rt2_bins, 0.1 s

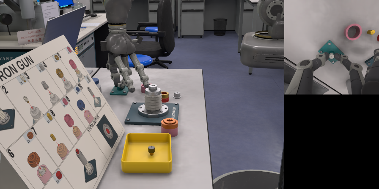R 563 317 39, 0 0 -100, -80 60 0, 13, tips 0 -19 176, 30 124 157, 0 17 179, -30 124 157. Camera 109 1430 427, 30 -89 -34, -95 -31 -2

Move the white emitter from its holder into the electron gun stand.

0 128 128 128 128 128 128 255 128 130 127 128 125 130 128 125 126 128 124 131
